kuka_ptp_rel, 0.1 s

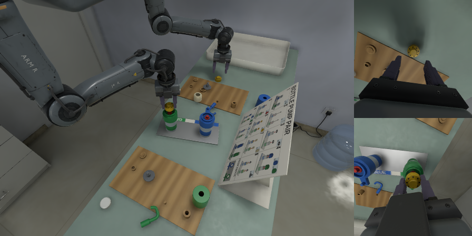R joints 2 6 -76 98 50 -95 84, 202 57 172, 0 0 -100, -85 -52 0, 39. L joints -6 8 45 76 -43 -74 -73, 288 519 83, 0 -1 -100, 95 32 0, 60. Torso joints 689. Base. Camera 507 -407 724, -33 56 -76, 89 46 -4

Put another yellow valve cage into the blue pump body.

R: PTP_REL {A1 -0.40, A2 -0.43, A3 0.53, A4 -0.67, A5 -0.21, A6 0.60, A7 -0.34}
R: GRIP(22.9)
L: PTP_REL {A1 0.16, A2 1.06, A3 -0.93, A4 -1.99, A5 1.03, A6 1.48, A7 -0.36}
